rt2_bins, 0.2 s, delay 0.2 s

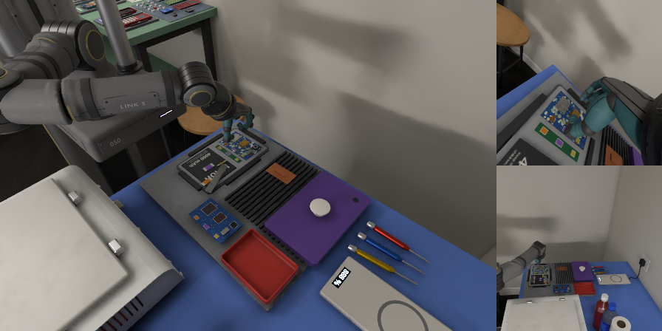R 405 166 36, 1 -1 -100, 6 100 -1, 20, tips 13 16 90, 14 61 91, 5 37 62. Base. Camera 807 -229 501, -48 51 -71, 75 67 -3

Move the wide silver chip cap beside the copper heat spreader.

0 128 128 128 128 128 128 194 128 128 128 128 128 128 128 128 128 128 128 128
